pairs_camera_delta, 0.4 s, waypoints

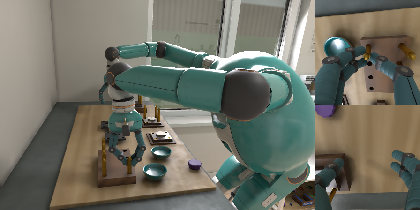R -231 -24 1177, -4 96 28, -97 3 -24, 86, tips 0 -52 146, 12 51 147, -12 51 147. L -80 152 640, 5 96 29, -99 8 -9, 4, tips 0 12 145, 12 -11 147, -12 -7 146. Base. Camera 407, 5 -96 -28

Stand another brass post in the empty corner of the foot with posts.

R: grip=+1 thumb thumb_x=+0 thumb_y=+0 thumb_z=+0 index index_x=+0 index_y=+0 index_z=+0 middle middle_x=+0 middle_y=+0 middle_z=+0 | L: position x=+1 y=-18 z=-4 grip=-3 thumb thumb_x=+0 thumb_y=-7 thumb_z=-2 index index_x=+0 index_y=+7 index_z=-3 middle middle_x=+0 middle_y=+3 middle_z=-1 | base forward=+0 left=+0 turn_left=+0.0
